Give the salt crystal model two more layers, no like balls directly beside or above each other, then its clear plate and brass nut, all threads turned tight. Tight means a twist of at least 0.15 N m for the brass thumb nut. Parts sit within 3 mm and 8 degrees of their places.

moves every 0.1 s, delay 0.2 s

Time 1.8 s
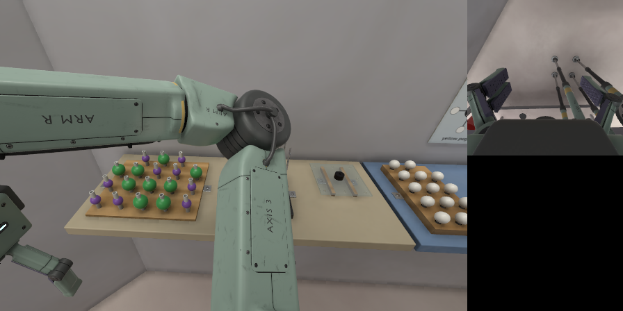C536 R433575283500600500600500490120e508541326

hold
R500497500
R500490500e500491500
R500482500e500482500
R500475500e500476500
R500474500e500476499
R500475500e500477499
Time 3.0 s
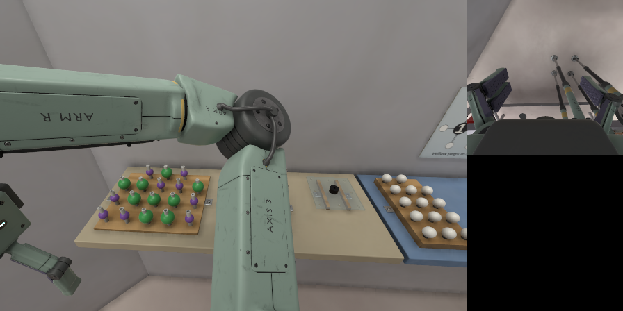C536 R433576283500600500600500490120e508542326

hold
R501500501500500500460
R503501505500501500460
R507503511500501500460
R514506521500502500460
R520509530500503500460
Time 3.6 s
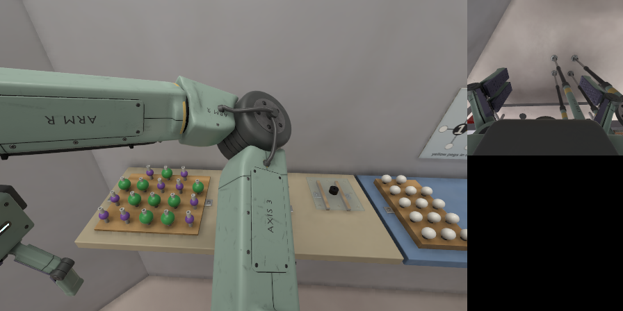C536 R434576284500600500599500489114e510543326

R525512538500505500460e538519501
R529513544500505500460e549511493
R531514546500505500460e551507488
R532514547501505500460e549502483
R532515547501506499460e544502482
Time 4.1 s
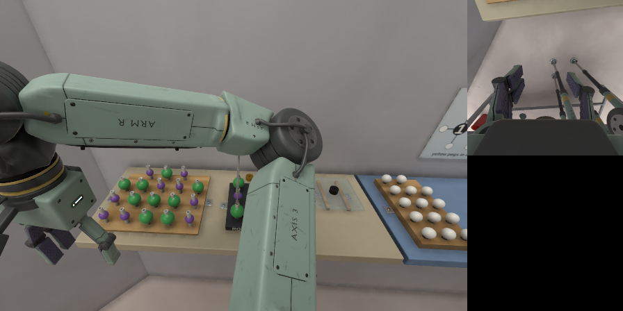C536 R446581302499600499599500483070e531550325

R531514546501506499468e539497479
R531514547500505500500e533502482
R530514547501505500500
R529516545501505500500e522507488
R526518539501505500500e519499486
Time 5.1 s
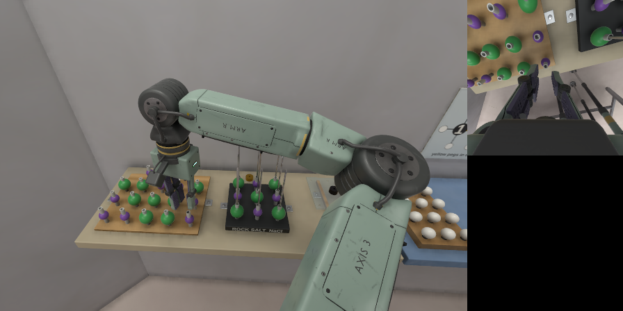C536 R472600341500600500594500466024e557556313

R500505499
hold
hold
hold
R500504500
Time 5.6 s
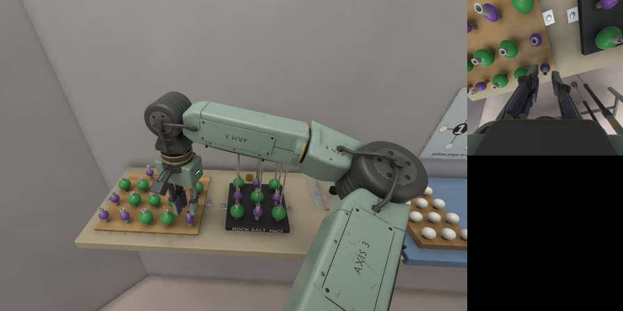C536 R472603341500600500594500465024e557557313

R500508501
R500510501
R500509501
R500507500
hold
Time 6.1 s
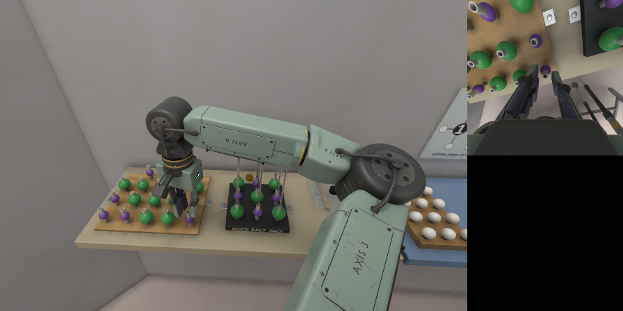C536 R472607341500600500594500465024e557558313

R500501500
R500500500501500500484
hold
hold
hold
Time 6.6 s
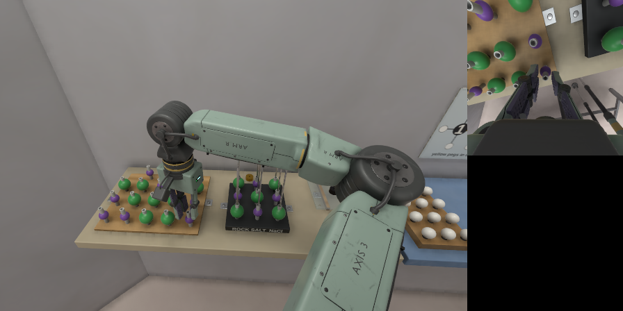C536 R472608341500600500594500465020e557559313

hold
hold
hold
hold
R500494500
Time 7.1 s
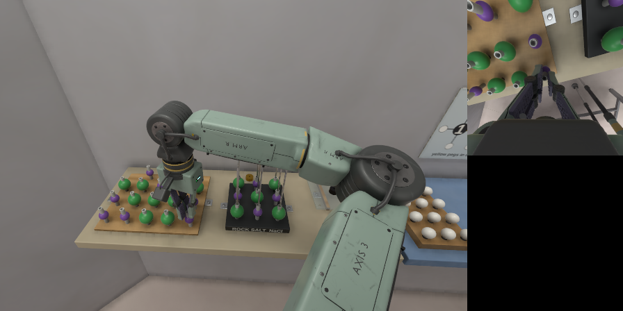C536 R472608341500600501594500465009e557559313

R501486500
R503475500
R508466500
R517458501
R525454501
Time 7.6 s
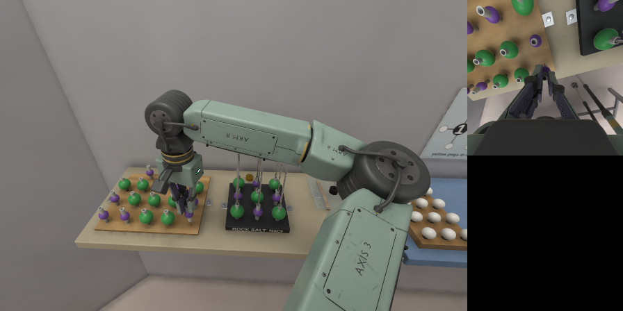C536 R473598341500600501594501465008e558555312

R530453502
R531453502499500499500
R532454501
R533452501
R533453502e506483482
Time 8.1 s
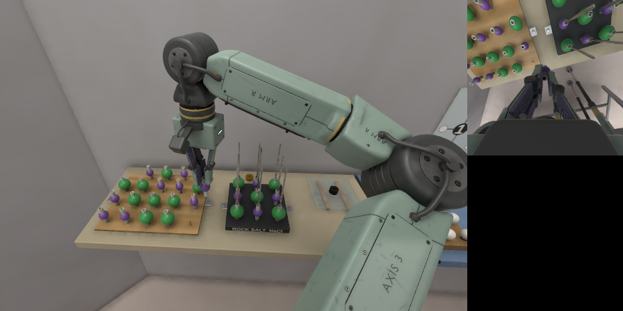C536 R488574342500600500594500465008e563547303

R535456502e506476476
R541467502e510475468
R548478502e514480463
R552493503e517491465
R552503503e519501470
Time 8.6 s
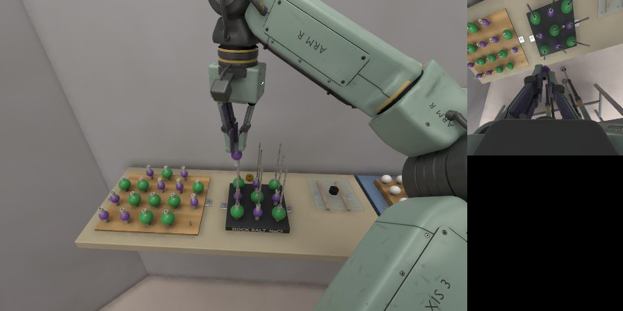C536 R508555343500600500594500465008e567537290

R544509503e517508478
R534511502e514510485
R522509501e509508491
R514506501e506505494
R507504500
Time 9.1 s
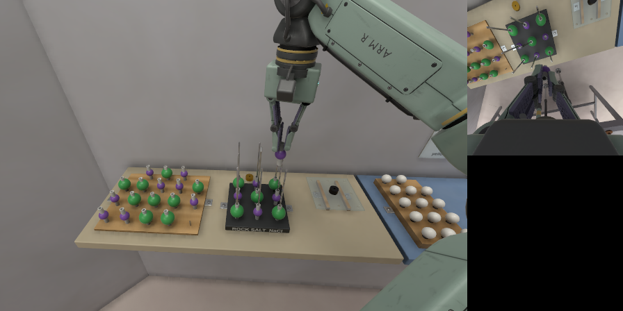C536 R528558344500600500594500465008e575540279

R504502501
hold
hold
hold
R500505500
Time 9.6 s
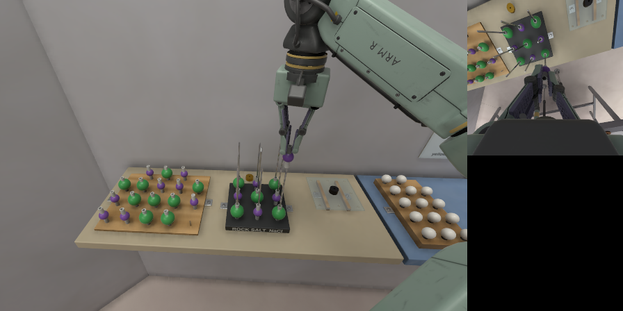C536 R531559344500600500594500465008e576540278

R501510500
R502514500
R501518500
R501525500
R500534500e508507490
R500540500e507503486
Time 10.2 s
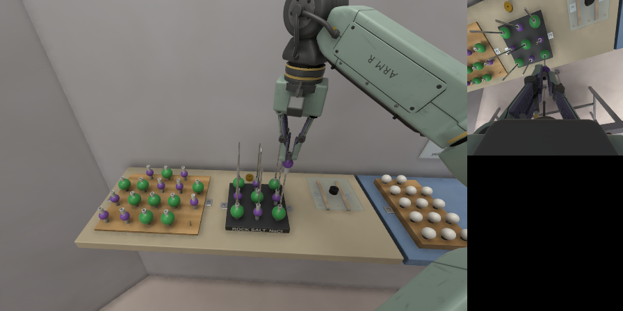C536 R531566344500600500594500465008e579545277

R500543499e508509489
R500540500e509516495
R501532500e507515498
R500521500
R500514500
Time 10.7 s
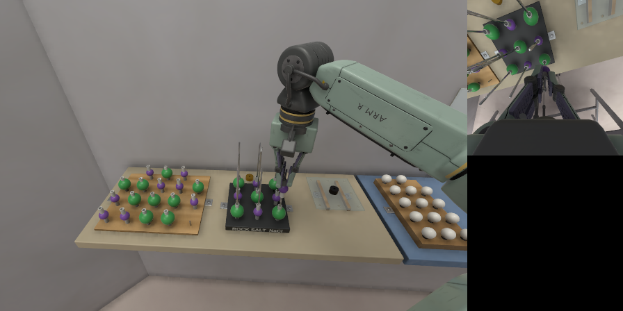C536 R531586344500600500594500465008e582550273

R500507500
R500504500500500500521
R500502500
hold
hold
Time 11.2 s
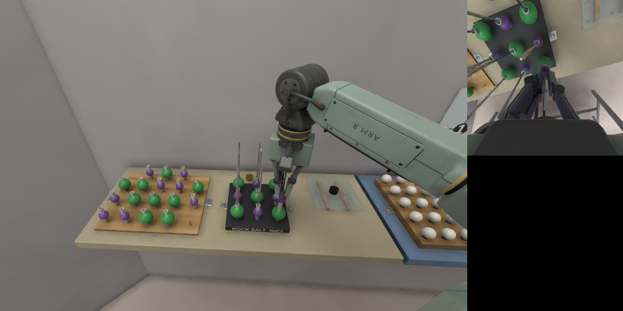C536 R531592344500600500594500465012e583552273

hold
hold
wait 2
R500494500500500500494
R500486500
R500475500
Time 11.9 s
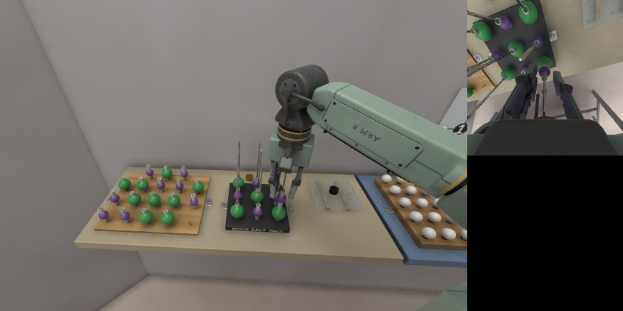C536 R531592344500600500594500465030e583552273

R499466500
R499457501
R496453502
R488456506e483474510
R476464511
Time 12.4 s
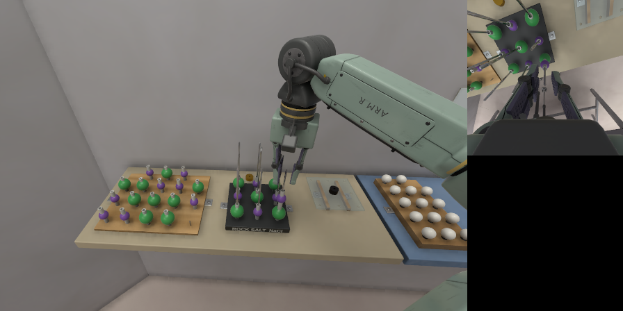C536 R531575344500600500594500465024e579544275

R464476517
R455486521
R451499523
R452509523
R453519522
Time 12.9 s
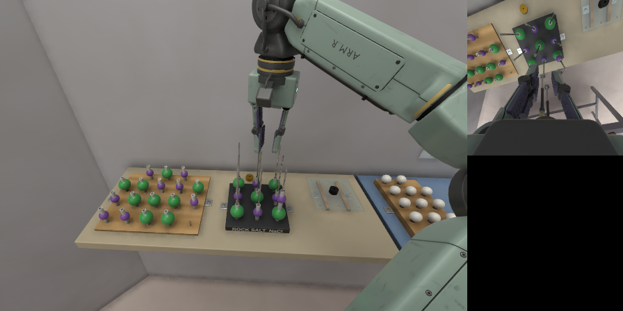C536 R515562352500600500594499465024e566534289

R456527521e480515535
R460533519e483521533
R462538519
R464538517
R464538517
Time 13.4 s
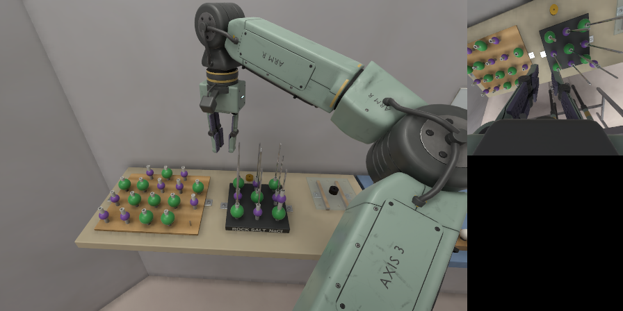C536 R492573363501600499594499465024e554540306

R467539516501500501500
R472540514
R481537509
R490531504
R497522502
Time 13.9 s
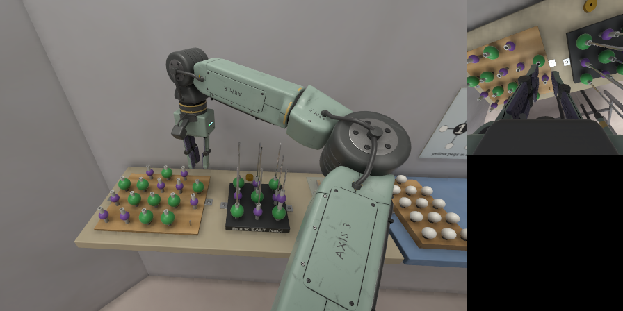C536 R475593371500600500594499465024e546548317

R500513501
R500508500
R500505499
hold
hold
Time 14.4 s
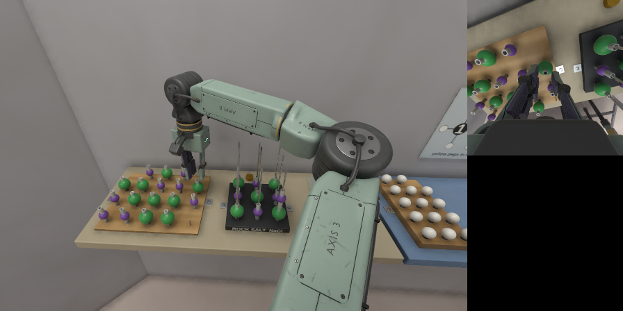C536 R474602371500600500594500465024e546551318

hold
R501504500
R501508500
R501511501
R500509501
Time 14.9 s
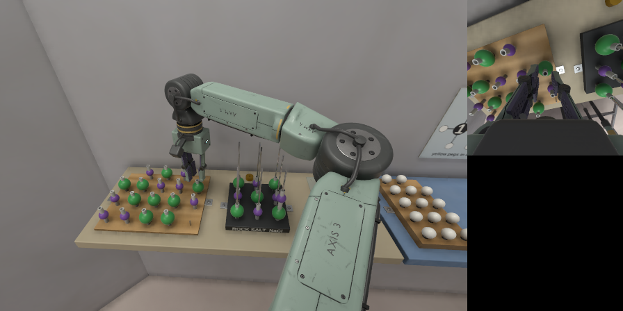C536 R474604371500600500594500465024e547552318

R500506500
R501503500
R501502500
hold
R500500500500500500485
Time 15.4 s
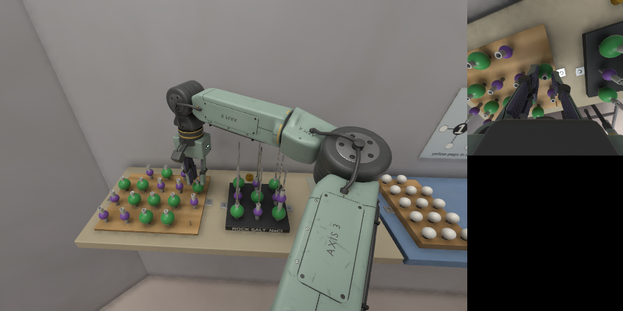C536 R474607371500600500594500465024e547553318

R500500500
hold
hold
hold
hold
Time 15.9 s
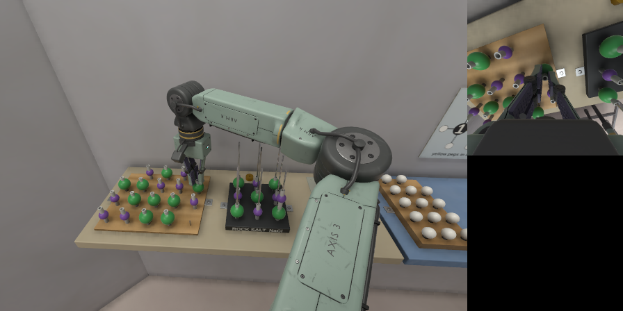C536 R474607371500600500594500465009e547553318

R500500500500500500497
hold
hold
hold
hold
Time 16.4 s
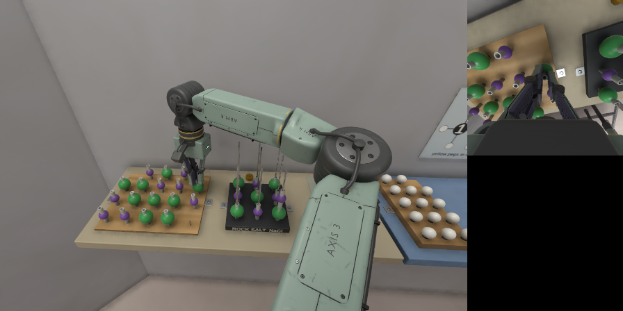C536 R474607371500600500594500465008e547553318

R500493500
R500485500
R501473500
R504463500
R510454499
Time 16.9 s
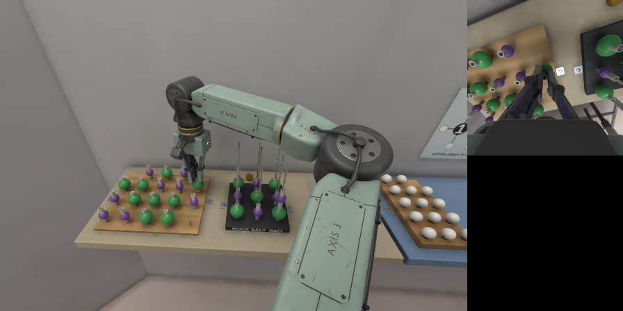C536 R474601371500600500594500465008e547551318

R517449499
R526450499
R532452499
R537454499
R537456498
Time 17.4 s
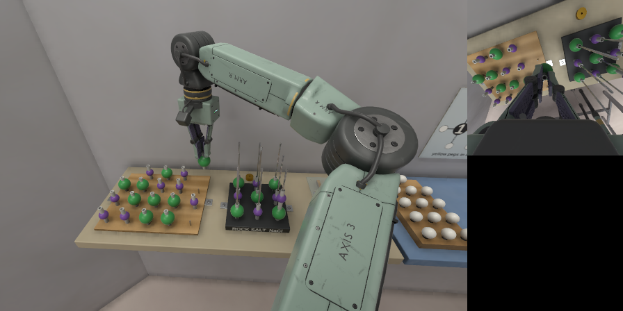C536 R485577371500600500594500465008e549541312

R539457498e507482483
R541460497e507483483
R545470494e512489481
R550481491
R554494486
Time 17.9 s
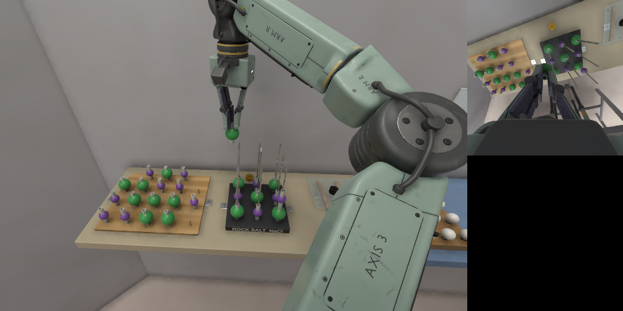C536 R505556369499600500594501465008e553534303

R551503482
R541509481
R530511482
R519509486
R512506490
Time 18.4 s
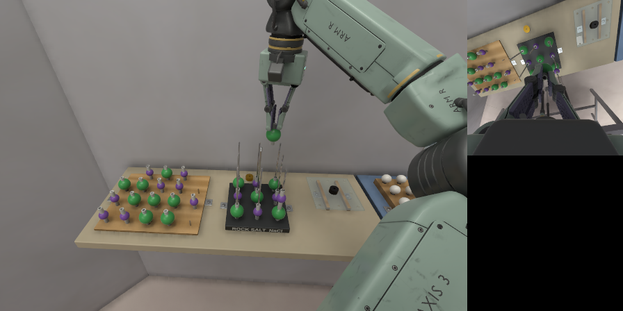C536 R528557361500600501594501465008e567537290

R506503495
R503502498
hold
hold
R500500500
